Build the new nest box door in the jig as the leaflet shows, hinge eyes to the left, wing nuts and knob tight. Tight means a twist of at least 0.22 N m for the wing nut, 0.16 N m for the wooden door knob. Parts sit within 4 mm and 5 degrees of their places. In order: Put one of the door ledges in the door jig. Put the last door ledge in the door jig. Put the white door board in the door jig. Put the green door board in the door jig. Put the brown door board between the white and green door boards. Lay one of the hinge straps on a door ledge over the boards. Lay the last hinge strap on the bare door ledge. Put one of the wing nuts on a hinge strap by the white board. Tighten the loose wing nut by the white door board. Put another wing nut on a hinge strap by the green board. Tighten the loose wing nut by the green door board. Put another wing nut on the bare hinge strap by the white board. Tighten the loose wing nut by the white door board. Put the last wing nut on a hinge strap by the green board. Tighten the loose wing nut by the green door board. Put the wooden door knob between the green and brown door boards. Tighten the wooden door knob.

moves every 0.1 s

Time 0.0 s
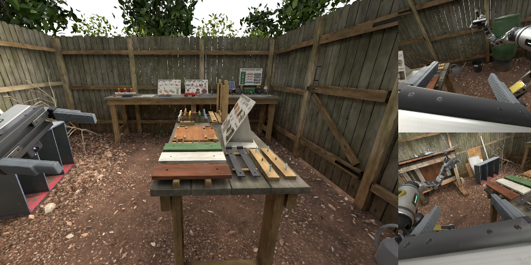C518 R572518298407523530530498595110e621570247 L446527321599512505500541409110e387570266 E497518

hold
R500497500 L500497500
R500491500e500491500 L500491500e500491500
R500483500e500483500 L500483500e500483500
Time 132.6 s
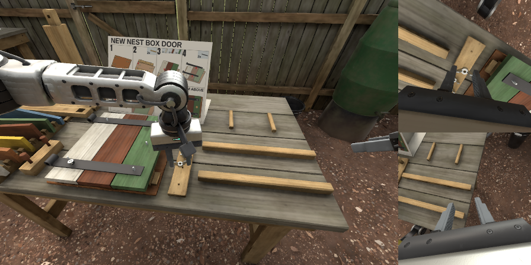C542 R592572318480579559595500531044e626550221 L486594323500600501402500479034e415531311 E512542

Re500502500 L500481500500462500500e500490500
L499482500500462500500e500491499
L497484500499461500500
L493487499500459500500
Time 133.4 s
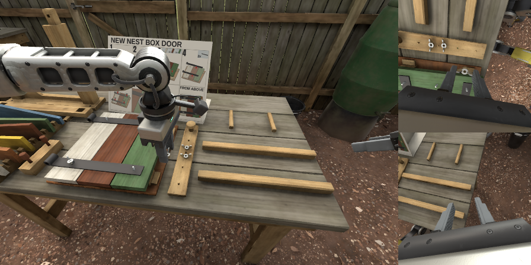C542 R592571318480578559595501531044e626549221 L477584322499600500489500401034e408525307 E512542

L478500498500454501500e480498488
L478500498500455501500e480497487
L477500498500455500500
L478499499500454500500
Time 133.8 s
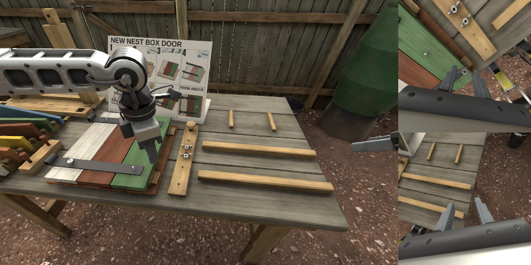C542 R592571318480579559595501531044e626549221 L467584321500600500554500416034e400524302 E512542

L478500498500454501500
L478501498500455501500
L479500498500456500500
L480500498500460500500
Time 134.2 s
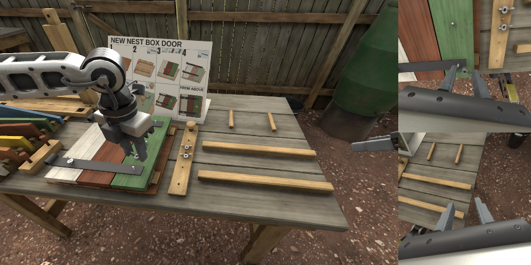C542 R592571318480578559595501531044e626549221 L458584320500600499594500467034e392526295 E512542

L485501499500470500500
L491502499500481500500e494499493
L496501500500491500500e498497497
hold
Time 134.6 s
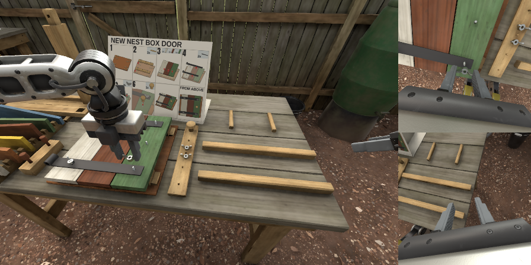C542 R592571318480579559595500531044e626549221 L454585320500600499600500490034e389526292 E512542

hold
L500500500500500500500
L500501500
L500506499501500501500
L500512499
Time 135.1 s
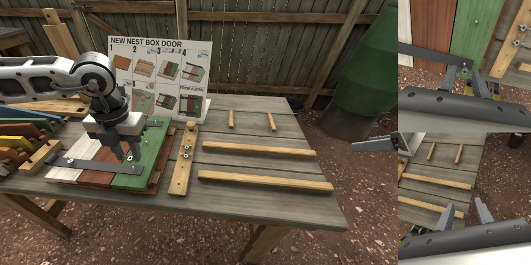C542 R592571318480579559595500531044e626549221 L454586320499600500600501491034e389526292 E512542

L500515499502500501500
L500515499
L500512499
L500509500
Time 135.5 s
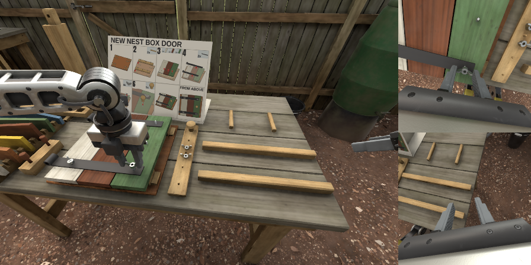C542 R592571318480579559595500531044e626549221 L454592320498600501600502491034e389528292 E512542

L500508500
L500506500
L500503500
hold
L500502500
hold
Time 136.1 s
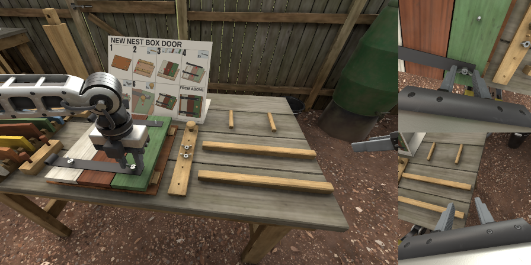C542 R592571318480578559595500531044e626549221 L454594320498600501600502491034e389529292 E512542

L500502500500504500500
L500502500500523500500
L500502500499544501500
L500502500499555501500e500498500
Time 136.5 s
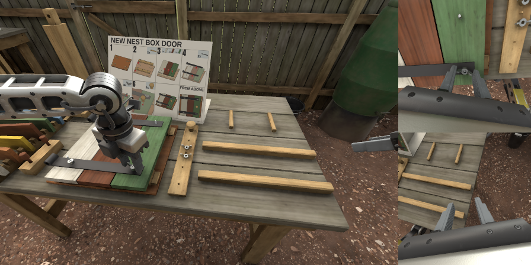C542 R592571318480578559595500531044e626549221 L454594320498600502587502450034e389529292 E512542

L500502500499553501510
L500502500499534501500
L501501501
L505502505500502500500
